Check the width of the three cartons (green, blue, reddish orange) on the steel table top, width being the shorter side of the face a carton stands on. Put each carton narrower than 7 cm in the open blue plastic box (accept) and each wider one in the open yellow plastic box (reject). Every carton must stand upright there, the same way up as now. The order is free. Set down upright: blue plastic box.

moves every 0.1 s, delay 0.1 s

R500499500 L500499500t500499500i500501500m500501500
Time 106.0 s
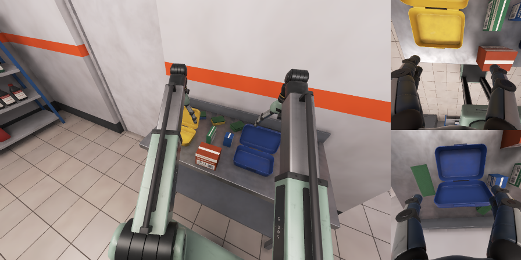C543 R593619380500600500410500544126t500425646i512574647m488574647e586566357 L483622404500600500590500457126t500575645i512426647m488426647e481570381

R505499497 L504502501t500488500i500512500m500512500
R513499494 L510506502i500512500m500512500
R526499487 L521512505t500489500i500511500m500511500
R539499481 L531518507t500493499i500511499m500511499
R551499475 L540524510t500494500i500511500m500511500
R558499472 L547529512t500494500i500511500m500511500
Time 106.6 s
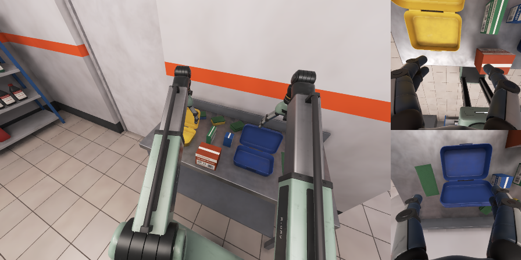C543 R599619377500600500410500543126t500425646i512574647m488574647e591566355 L488625406500600500590500457104t500561646i512440647m488440647e485573382

R562499470 L551532514t500494500i500512500m500512500
R564500469 L553533514t500493500i500512500m500512500
R564500469 L553533514t500492500i500512500m500512500
R563500469 L552533513t500491500i500511500m500511500
R558499471 L547530512t500491500i500505500m500505500
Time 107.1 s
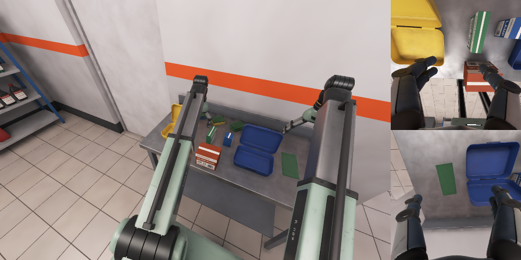C543 R627619366500600500410500543126t500425646i512574647m488574647e618567345 L511640413500600500590500457074t500551646i512460647m488460647e506586391

R552499475 L540525510t500491500i500504500m500504500
R541499480 L531520508t500491500
R530499485 L523514505t500500499
R518499491 L514509504t500492499i500509499m500509499
R509499495 Lt500496500i500501500m500501500
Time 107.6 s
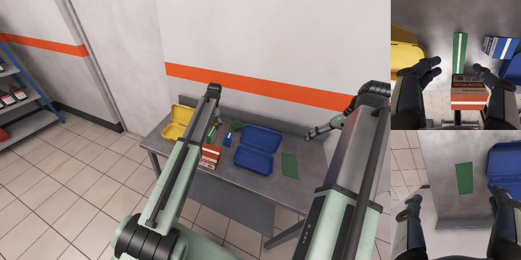C543 R645619358500600500410500543126t500425646i512574647m488574647e630567339 L524649417500600500590500457058t500540646i512465647m488465647e516593394

Lt500488499i500507499m500507499
Lt500499500i500496500m500496500
hold
L500499499
hold
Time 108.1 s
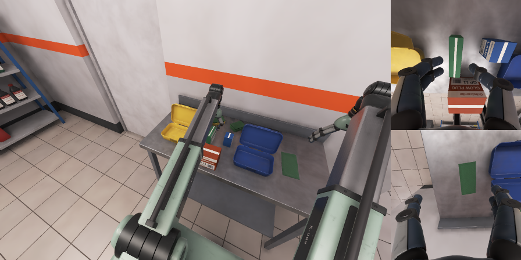C543 R647619356500600500410500543126t500425646i512574647m488574647e632567338 L526651418500600500590500457051t500535645i512467646m488467646e518593395

hold
L500498499
R499498500
hold
hold
hold
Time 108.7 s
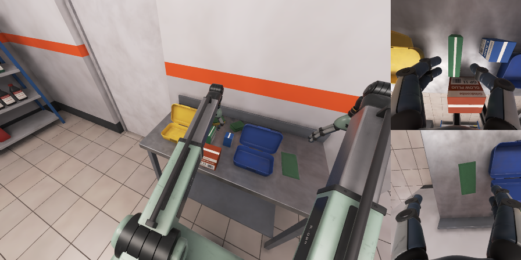C543 R647619356500600500410500543126t500425646i512574647m488574647e632567338 L526650417500600500590500457053t500536645i512465646m488465646e518593394

L499505500
L498512501
L498521501
L499526501t500495500i500506500m500506500
L499526501t500488500i500512500m500512500
L500523500
